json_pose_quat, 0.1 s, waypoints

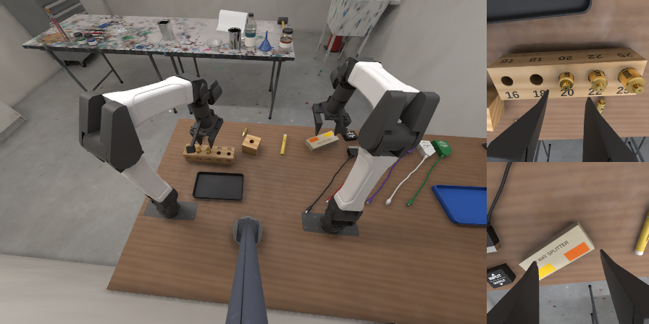R 395 -296 922, 3 -1 -100, -7 100 -1, 75. L 302 195 908, 12 -1 -99, 26 97 2, 45. Camera -91 6 1431, 53 5 -85, 9 -100 0
{"right": {"position": [0.395, -0.296, 0.922], "rotation": [0.014, -0.034, 0.999, -0.007], "gripper": 0.075}, "left": {"position": [0.302, 0.195, 0.908], "rotation": [0.060, 0.132, 0.989, 0.004], "gripper": 0.045}}

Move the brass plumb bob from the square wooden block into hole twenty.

{"left": {"position": [0.303, 0.194, 0.939], "rotation": [0.061, 0.132, 0.989, 0.006]}}
